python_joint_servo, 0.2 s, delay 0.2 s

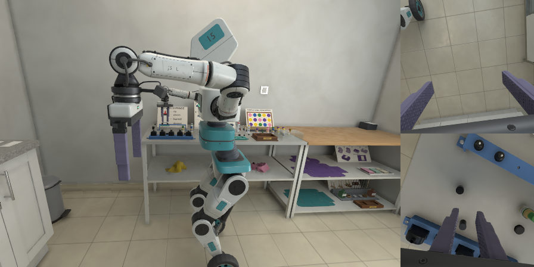R joints 48 84 -37 96 -93 101 82, 387 -512 122, -1 1 -100, -95 -31 0, 32. L joints -12 115 11 72 114 -95 -12, 386 600 244, 0 0 -100, 0 100 0, 128. Torso joints 318. Base. Camera 254 1079 469, -11 -96 -28, -99 10 4
right.servo_j([0.837, 1.458, -0.652, 1.684, -1.618, 1.771, 1.437])
right.gripper.move(0.032)
left.servo_j([-0.213, 2.006, 0.184, 1.259, 1.991, -1.654, -0.207])
left.gripper.move(0.128)
torso.move(0.318)
base.move(0.000, 0.000, 0.000)

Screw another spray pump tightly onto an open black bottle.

right.servo_j([0.830, 1.491, -0.646, 1.415, -1.656, 1.746, 0.399])
